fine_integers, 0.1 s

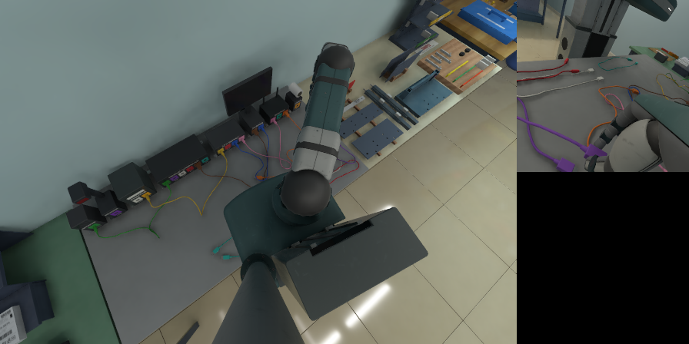R 414 -336 98, -21 -14 -97, -51 86 -1, 5, tips 15 32 124, 16 59 126, 7 45 63. Base. Head -24 69. Camera -10 150 903, 33 -15 -93, -41 -91 0
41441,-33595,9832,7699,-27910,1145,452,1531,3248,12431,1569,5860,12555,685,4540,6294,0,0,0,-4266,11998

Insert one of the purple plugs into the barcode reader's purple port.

41044,-33685,11302,7599,-27845,1024,0,1630,4397,12030,1770,4709,12161,682,4547,6292,-1,0,-2,-4264,11998
